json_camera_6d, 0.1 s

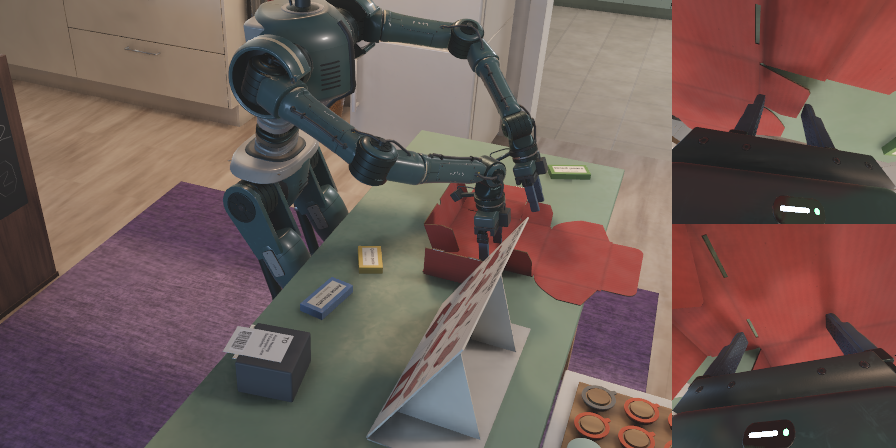R 369 63 1814, 13 87 48, 41 -49 77, 110. L 515 -56 1958, 32 90 31, 41 -43 81, 52. Base. Camera 1812, 0 -85 -53
{"right": {"position": [0.369, 0.063, 1.814], "rotation": [-0.904, -0.096, 0.416, 0.408, -0.485, 0.774], "gripper": 0.110}, "left": {"position": [0.515, -0.056, 1.958], "rotation": [-0.857, 0.129, 0.500, 0.407, -0.426, 0.808], "gripper": 0.052}, "base": [0.000, 0.000, 0.000]}

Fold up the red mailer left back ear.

{"right": {"position": [0.368, 0.077, 1.822], "rotation": [-0.904, -0.098, 0.415, 0.407, -0.491, 0.770], "gripper": 0.110}, "left": {"position": [0.511, -0.061, 1.940], "rotation": [-0.858, 0.127, 0.497, 0.409, -0.415, 0.813], "gripper": 0.050}, "base": [0.000, 0.000, 0.000]}
